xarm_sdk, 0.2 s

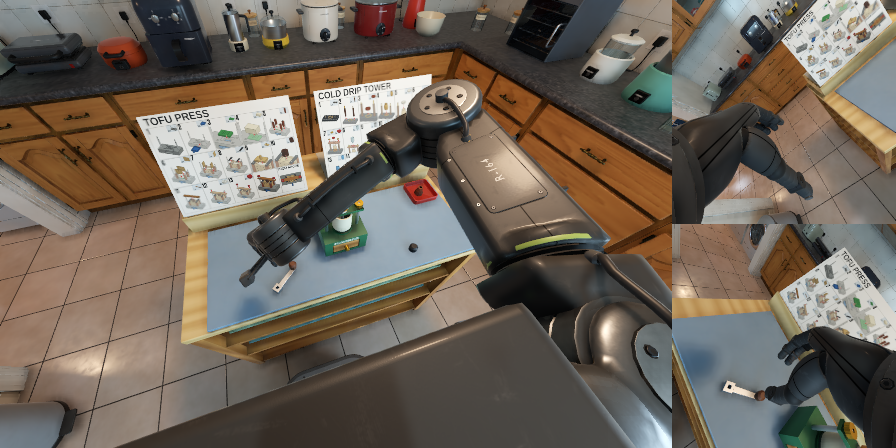R 408 60 986, 0 -1 -100, 88 47 -1, 40, tips 13 13 105, 20 66 105, 5 66 105, -8 33 55, -18 33 50. L 325 490 1186, 0 0 -100, -100 0 0, 81, tips 13 10 103, 18 -89 104, 3 -89 105, -11 -90 102, -24 -88 86. Base. Head -17 54. Camera 122 -18 1465, 56 -17 -81, -29 -96 0
right.set_servo_cartesian([408.2, 59.6, 985.7, -179.6, 0.6, 118.2])
right.set_gripper_position(424)
right.move_thumb(12.6, 12.8, 104.5)
right.move_index(19.5, 65.7, 105.1)
right.move_middle(4.8, 65.7, 105.2)
right.move_ring(-8.4, 33.5, 55.4)
right.move_little(-18.0, 32.8, 49.7)
left.set_servo_cartesian([325.3, 489.7, 1186.0, 179.9, -0.1, -90.0])
left.set_gripper_position(850)
left.move_thumb(12.6, 10.3, 103.3)
left.move_index(17.8, -89.0, 104.3)
left.move_middle(3.4, -89.5, 105.3)
left.move_ring(-10.6, -90.1, 102.1)
left.move_little(-23.7, -87.8, 85.8)
base.move(0.0, 0.0, 0.0)
head.move(-17.1, 54.4)

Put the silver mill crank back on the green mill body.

right.set_servo_cartesian([399.6, 75.5, 906.5, -179.9, 0.0, 127.2])
right.set_gripper_position(427)
right.move_thumb(12.5, 12.1, 104.5)
right.move_middle(4.8, 65.8, 105.2)
right.move_ring(-8.5, 33.4, 55.3)
right.move_little(-17.6, 32.9, 49.4)
left.set_servo_cartesian([325.2, 489.4, 1185.9, 179.9, -0.1, -90.0])
